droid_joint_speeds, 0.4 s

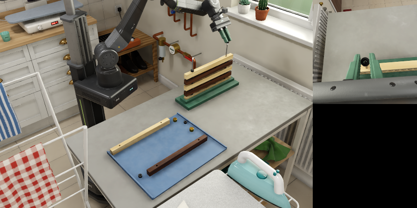R joints -55 47 63 -45 65 -88, 592 437 309, 64 -21 -74, -32 -95 0, 17. Torso joints 509. Base. Camera 1261 -1156 1146, -48 64 -60, 82 57 -4

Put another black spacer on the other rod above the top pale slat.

[0.01, 0.12, 0.17, -0.11, -0.21, 0.24, 1.00, 0.000, 0.000, 0.000, 0.000]
